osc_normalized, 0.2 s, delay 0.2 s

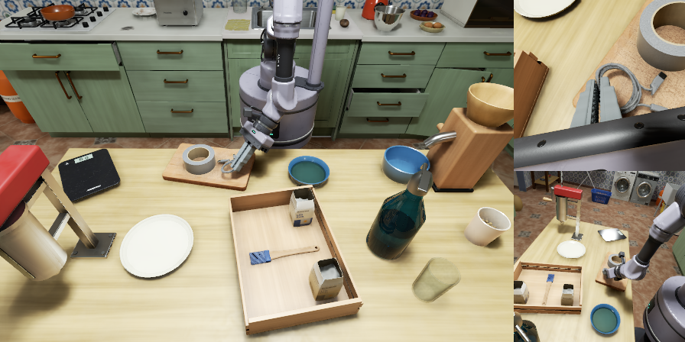R 463 47 71, 59 -33 -74, -49 -87 0, 6. Camera 1047 408 718, -64 -31 -70, -44 90 0

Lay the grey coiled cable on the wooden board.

[0.011, -0.006, -0.057, -0.005, 0.005, -0.002, 1.00]
